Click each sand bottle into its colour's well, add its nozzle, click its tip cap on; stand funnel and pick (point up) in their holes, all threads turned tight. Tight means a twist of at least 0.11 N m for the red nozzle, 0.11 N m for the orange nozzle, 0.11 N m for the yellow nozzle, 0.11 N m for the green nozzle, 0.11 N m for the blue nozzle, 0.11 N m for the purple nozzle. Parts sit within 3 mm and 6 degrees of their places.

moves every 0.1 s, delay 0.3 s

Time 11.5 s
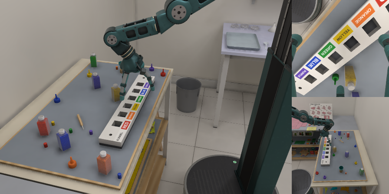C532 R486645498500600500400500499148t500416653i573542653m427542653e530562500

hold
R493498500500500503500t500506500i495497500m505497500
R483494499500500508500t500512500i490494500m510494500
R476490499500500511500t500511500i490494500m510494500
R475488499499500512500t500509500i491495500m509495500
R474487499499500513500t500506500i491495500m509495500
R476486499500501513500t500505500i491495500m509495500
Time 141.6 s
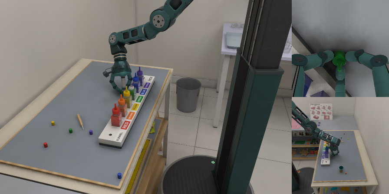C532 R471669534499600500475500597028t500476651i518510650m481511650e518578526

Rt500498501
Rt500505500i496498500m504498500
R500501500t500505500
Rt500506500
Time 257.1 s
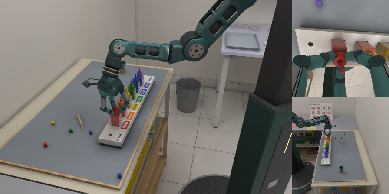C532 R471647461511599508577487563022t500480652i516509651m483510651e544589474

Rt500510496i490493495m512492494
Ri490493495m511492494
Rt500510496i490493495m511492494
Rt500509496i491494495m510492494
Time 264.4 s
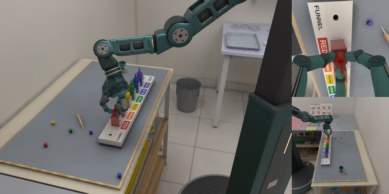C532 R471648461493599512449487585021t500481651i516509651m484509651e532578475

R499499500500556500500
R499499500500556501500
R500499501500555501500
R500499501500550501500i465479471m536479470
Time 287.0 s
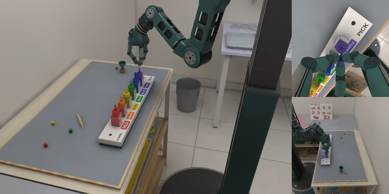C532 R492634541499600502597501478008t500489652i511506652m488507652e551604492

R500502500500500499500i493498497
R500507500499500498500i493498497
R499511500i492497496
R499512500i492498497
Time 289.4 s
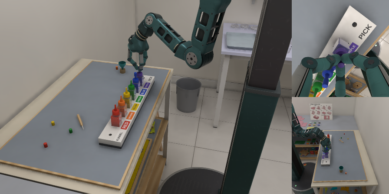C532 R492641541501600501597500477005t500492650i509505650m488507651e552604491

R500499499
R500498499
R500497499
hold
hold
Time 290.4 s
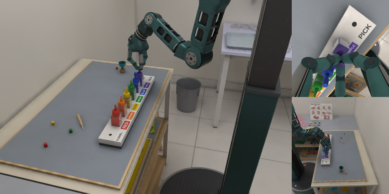C532 R492641541501600501597499477006t500491651i510506651m488507651e552604491

R496481499500499500500t500498499i501500499m498501499
R477482493500495500500t500491500i506504499m494504500
R456492486499491500500t500490502i506504501m495503501
R442502479499488500500i506503502
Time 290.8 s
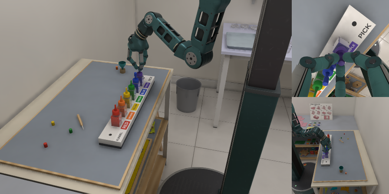C532 R492638541501600501597499478011t500489651i512507651m486508651e551604493

R439508473499487501500t500496501
R441510467499487501500
R445511462499487501500
R448510457499488501500
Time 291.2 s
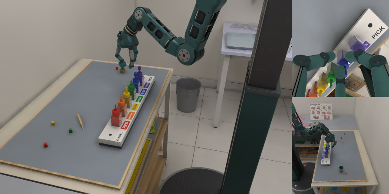C532 R474636535501600500600499491026t500479652i518510652m481511652e539601497

R451510453499488501500
R455510450500488501500
R459510447500488501500
R463510443500488501500
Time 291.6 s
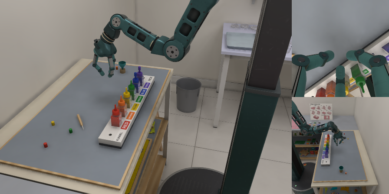C532 R451640518501600499600499509027t500478652i519511652m481511652e526597496

R467509441499488501500
R472509438500488501500
R477509437500488501500
R482510436500488501500
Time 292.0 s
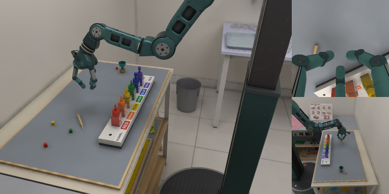C532 R435644496501600499597499526027t500478652i519511652m481511652e515592489

R486510439500489501500
R492510452500492501500
R496509468500495501500
R499506486
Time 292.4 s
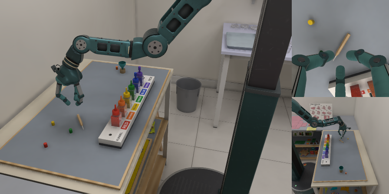C532 R425649467501600500590499544027t500478652i519511652m481511652e506586479

R500502496499499501500
hold
R500500501
hold
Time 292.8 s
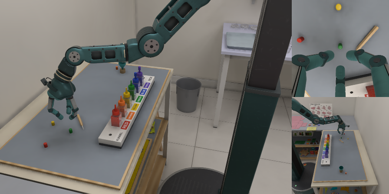C532 R424651458500600501588500548027t500478652i519511652m481511652e504584475

R500505500e499504500
R500513500e499512500
R500521500e499518500
R500522500e499520500
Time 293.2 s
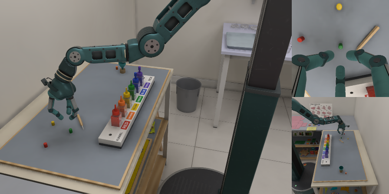C532 R424652458500600500588500548027t500478652i519511652m481511652e505585475

R500519500e499520500
R500511500e500516500
Re500508500
R500499500500500500500
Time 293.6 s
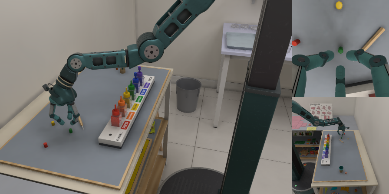C532 R424660458500600500588500548027t500478652i519511652m481511652e504592475

hold
hold
R500502500
R500511500t500502500i497499499m502499500
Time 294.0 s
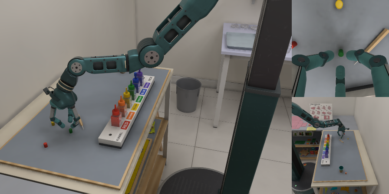C532 R424661458500600500588500548027t500478652i519511652m481511652e504594475

R500519500t500505498i493496497m506497498
R501519500t500501500i498499500m501500500
R500513500t500503499i496497498m504498498
R500507500t500499501i503502501m498501501
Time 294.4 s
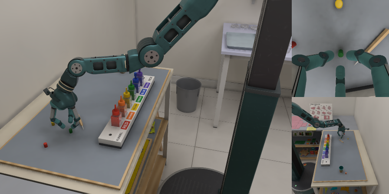C532 R424664458500600500588500548025t500479652i518510652m482510652e503593475

Rt500499501i503502501
hold
hold
Rt500505500i497498500m503498500
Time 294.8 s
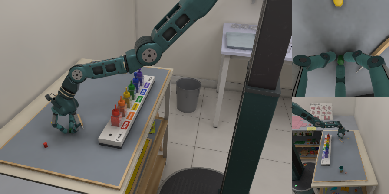C532 R424669458500600500588500548020t500481652i515509651m484509651e502592475

R500501500
Rt500505500i496498500
Rt500505500i496498500m503498500
Rt500505500i496498500m503498500
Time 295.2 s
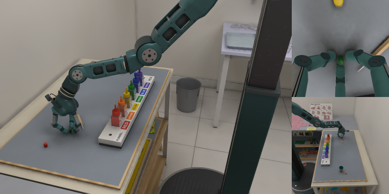C532 R424669458500600500588500548018t500483652i516509652m485509652e502592475

Rt500505500i496498500m503498500
Rt500501500i496498500m501499500
R500499500t500503498i497498498m503498498
R500492500t500506496i493496495m508496495
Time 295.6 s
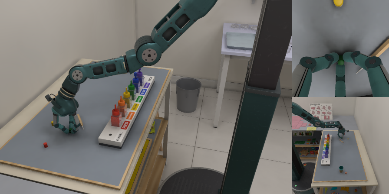C532 R424669458500600500588500548010t500488653i512507653m487507653e502592475

R501485503t500507496i493496495
R505480519499503500500t500506497
R511479536498505500500m507496497
R517479546498506500500
R521480546499506500500
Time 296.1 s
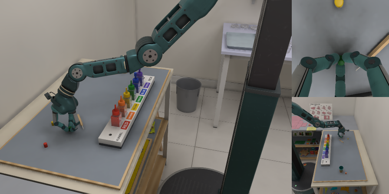C532 R424665459500600500588500548008t500489652i511507652m488507651e505595477

R525480543499506500500
R528479540499506500500
R532479538500505499500
R534480535500505499500
